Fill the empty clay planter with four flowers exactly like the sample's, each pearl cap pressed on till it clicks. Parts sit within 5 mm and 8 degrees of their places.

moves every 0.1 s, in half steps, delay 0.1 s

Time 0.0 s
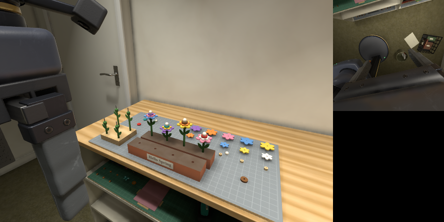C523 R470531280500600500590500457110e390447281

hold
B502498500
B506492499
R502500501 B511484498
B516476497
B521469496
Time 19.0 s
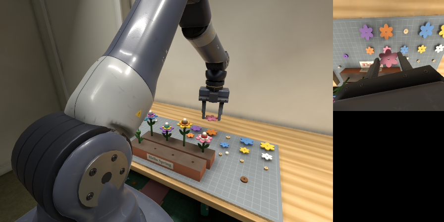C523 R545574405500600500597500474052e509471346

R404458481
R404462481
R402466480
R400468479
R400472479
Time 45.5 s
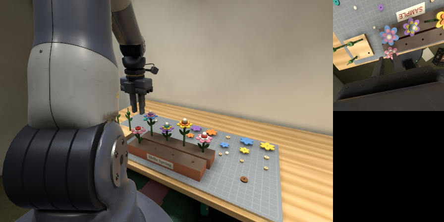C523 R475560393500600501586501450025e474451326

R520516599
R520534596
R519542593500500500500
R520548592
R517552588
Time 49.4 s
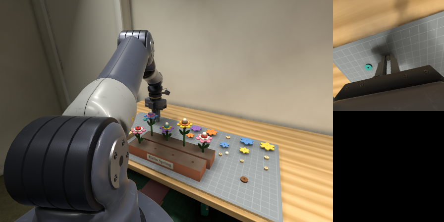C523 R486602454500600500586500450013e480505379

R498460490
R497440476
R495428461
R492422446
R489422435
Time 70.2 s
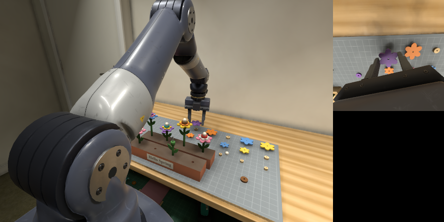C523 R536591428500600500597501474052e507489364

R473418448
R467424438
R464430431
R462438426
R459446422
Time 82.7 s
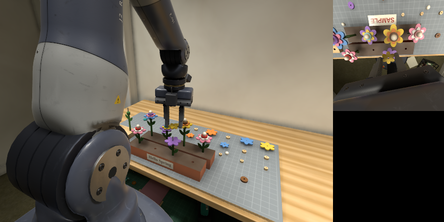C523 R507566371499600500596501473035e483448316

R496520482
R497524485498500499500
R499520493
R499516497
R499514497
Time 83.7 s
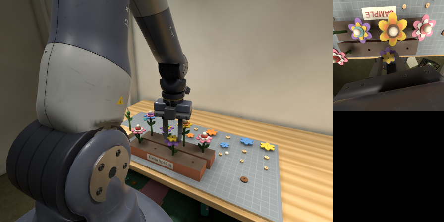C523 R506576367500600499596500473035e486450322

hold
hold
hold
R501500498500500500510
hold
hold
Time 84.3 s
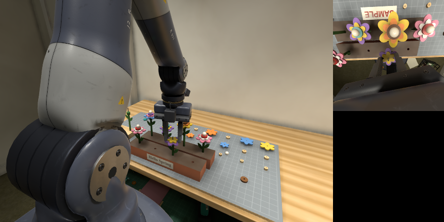C523 R506577367500600499596500473037e486451323

hold
hold
hold
R500480500
R500458500500500500488
R496438507
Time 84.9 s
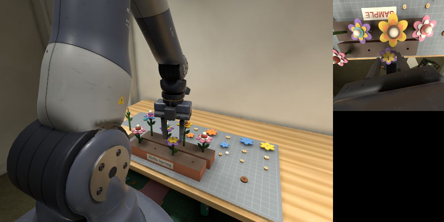C523 R506574368500600499596500473045e486450322

R492428520
R482434547500504500500
R474446572500508500500
R468470587500508500500
R465488592502508501500
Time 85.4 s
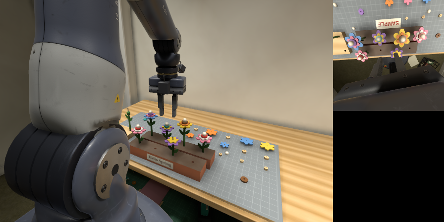C523 R502558380500600499595499470033e481448316

R464502594502508501500
R464512594502506501500
R463520591500506500500
R463524591502508501500
R465528592502508501500
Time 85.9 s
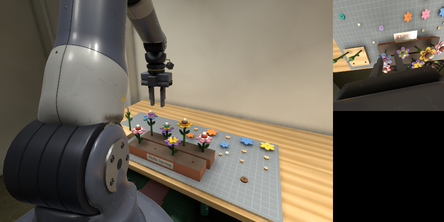C523 R491560406500600499593499463033e480455335

R467532589502508501500
R468536587502508501500
R467538584502506501500
R467542584503506499500
R468546583503508499500
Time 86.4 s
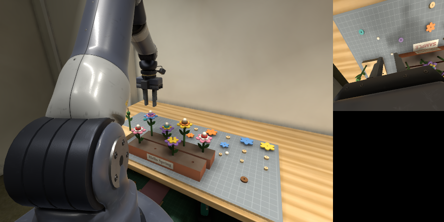C523 R481570431500600499590500457033e477469356

R471550582502508501500
R472554580502508501500
R474556572502506501500
R477556560502506501500
R483552545
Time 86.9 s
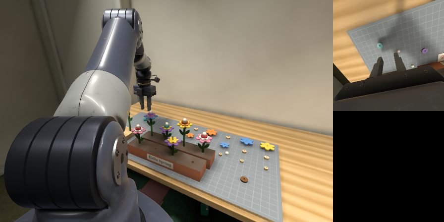C523 R473585453500600499587500451033e473492374

R488546532
R493536517
R498528508
R499514502
hold
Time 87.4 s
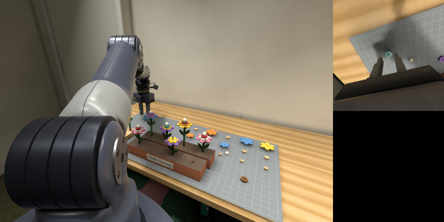C523 R470596460500600499586500450033e472508380

hold
hold
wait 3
R502496496
hold
hold
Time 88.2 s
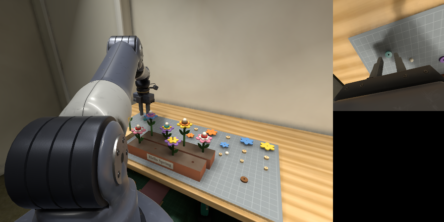C523 R470596460500600500586500450033e472508380

hold
R499514497
R499526497
R501528498
R501520498
R502510496
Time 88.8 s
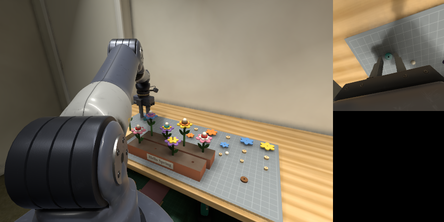C523 R470600460500600500586500450033e472511381

hold
hold
R501498498502500501481
hold
hold
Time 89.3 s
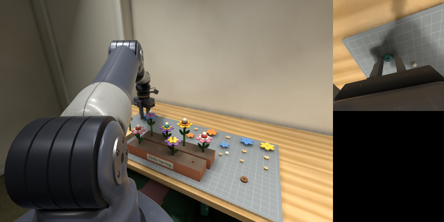C523 R470602460499600500586501450029e472511381

hold
hold
hold
R500478496
R503456490
R509436475
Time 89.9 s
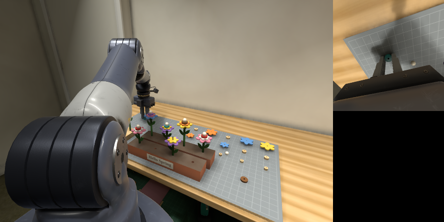C523 R470599459499600500586501450020e472510381

R518426457
R524422441
R530426430498500499500
R533432420
R535438417
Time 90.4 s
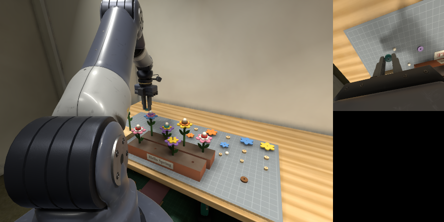C523 R476580445499600501586501450020e475487370

R538444411
R538450410
R538454407
R538456407
R539462405
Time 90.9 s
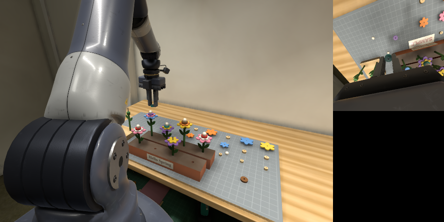C523 R487566421499600501586501450020e479465351

R540466401
R542472402
R542476402
R543484401
R541492400
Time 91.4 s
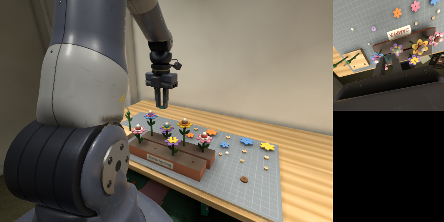C523 R498558394499600501586501450020e481452329

R540504406
R536516415
R527532435
R519540456
R512538477
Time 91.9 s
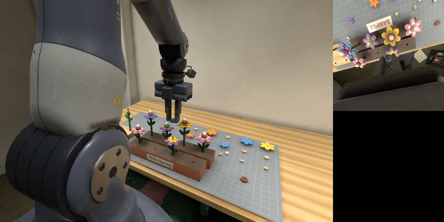C523 R507563372499600500586501450020e482448315

R506528489
R502516496
hold
hold
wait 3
R500500500
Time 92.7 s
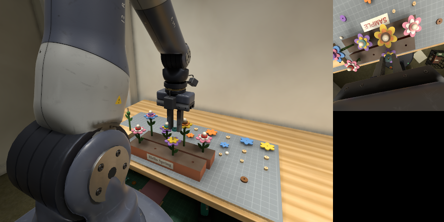C523 R508568371500600500586500450020e484449318

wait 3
R494506490
R490512481502500501500
R490514484
R496514491
R498514495
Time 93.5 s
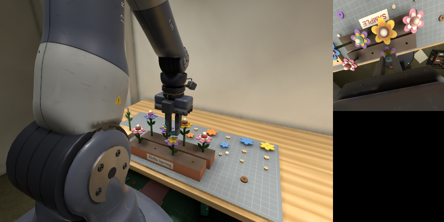C523 R506571368499600501586501450020e484449317

R501514498
R501518498
R500520500
R500512500
hold
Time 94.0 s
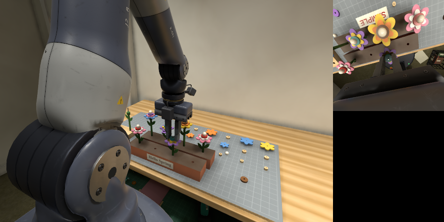C523 R506576368499600501586501450020e485450321

hold
R501500498500500500510
hold
hold
hold
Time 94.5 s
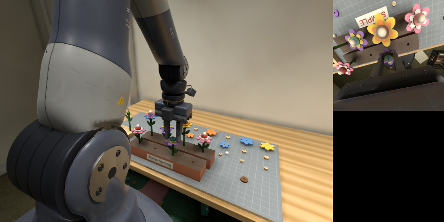C523 R506576368499600501586501450030e486450321

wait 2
R501480498
R503456499500500500494
R514436503
R533428506
R563444513
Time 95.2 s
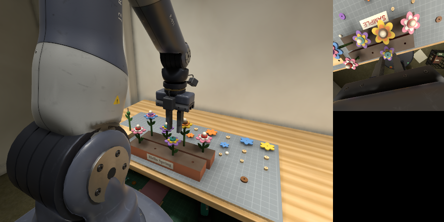C523 R509566368499600501586501450024e483448315

R588470521
R598500524
R599522523
R597540522
R593550522
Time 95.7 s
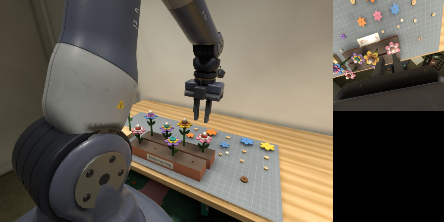C523 R533563374499600501586501450024e492451320

R587562519
R581570518
R569574516
R556574514
R538568509
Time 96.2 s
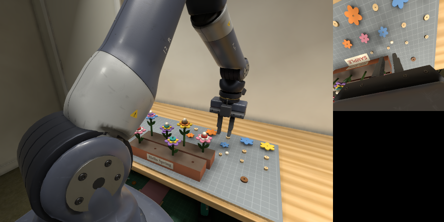C523 R555581380499600500586501450024e511464334

R525562504
R512546502
R504532500
R500516500
hold
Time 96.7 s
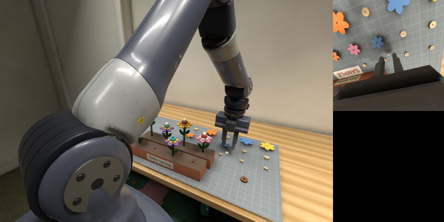C523 R560594381499600500586501450024e520474340

hold
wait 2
R499516497
R499534497
R500534500
R500526500
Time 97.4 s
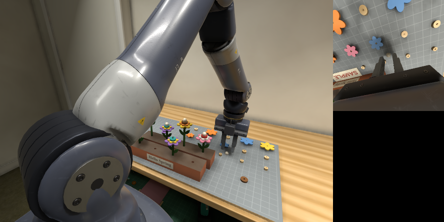C523 R560598381499600501586501450024e521476342

R498512499
R499504497
hold
R499498497500500500482
R498498499
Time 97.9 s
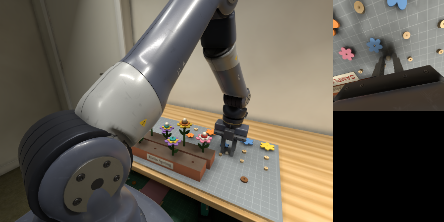C523 R560602381499600501586501450024e523478343

hold
hold
hold
hold
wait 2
R498480499
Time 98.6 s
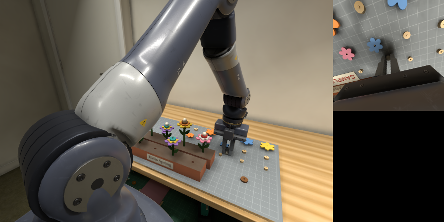C523 R560602381499600500586501450013e523478343

R495458497
R483436493
R470422493
R455416490
R444416486
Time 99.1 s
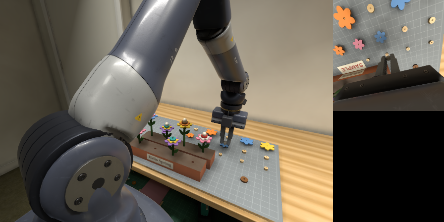C523 R555587380500600501586501450013e516470338

R433420485
R427426484
R422430481
R417438481
R413448481
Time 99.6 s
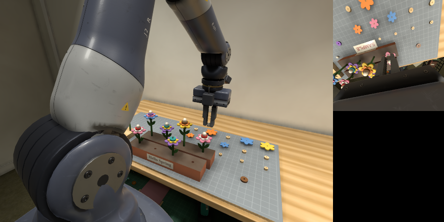C523 R535566376500600501586500450013e498455326

R408458481
R408478481
R414500482
R437524487
R462540491
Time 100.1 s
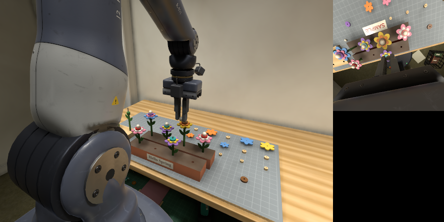C523 R511560371500600501586500450013e483448313

R482542495
R495532497500500500500
R498516499
hold
hold
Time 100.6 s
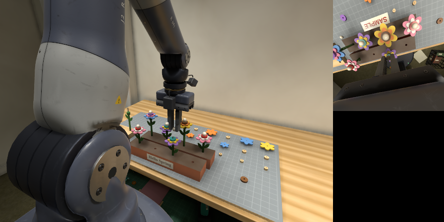C523 R508568370500600500586500450013e484449317

hold
R496506491
R493512483
R494514486
R497514494
R499514497
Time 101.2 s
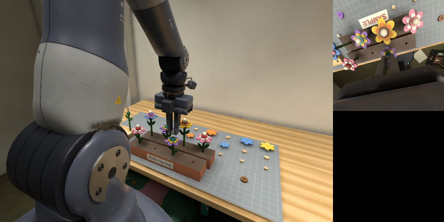C523 R507571368500600500586500450013e484449317

R501512498
R501510498
R500508500
R500504500
hold
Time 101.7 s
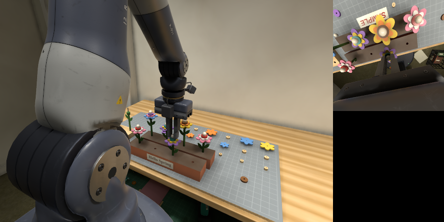C523 R506574368500600500586500450013e485450320

hold
R501506498
R501512498
R499514497
R499518497
hold
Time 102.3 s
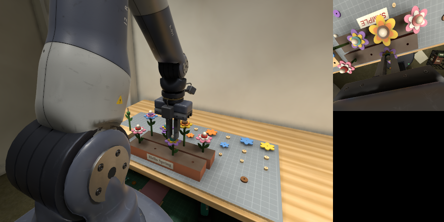C523 R507575368500600501586501450013e485450320

hold
R499504497
R499496497
R499490497
R501488498
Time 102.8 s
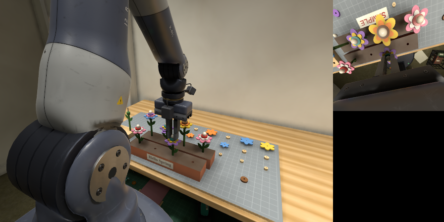C523 R506574368500600500586500450013e485450320

R501492498
hold
hold
R501506498
R501512498500500500510
R500510500500500500509
